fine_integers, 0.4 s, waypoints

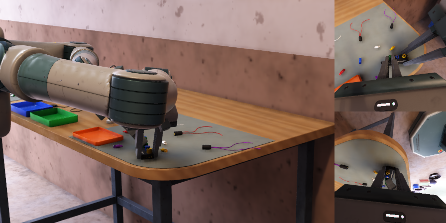R 409 -316 861, 26 47 -85, -87 49 1, 35. L 436 -262 879, 53 -32 -79, -51 -86 0, 9. Camera -520 -1438 1333, 65 72 -24, 74 -67 -3
40926,-31638,86115,-13312,22720,3901,3477,43616,-26183,87858,27146,-7449,9382,884

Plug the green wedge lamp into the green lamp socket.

40937,-31628,86105,-13331,22692,3908,27,43658,-26234,87960,27278,-7526,9121,0
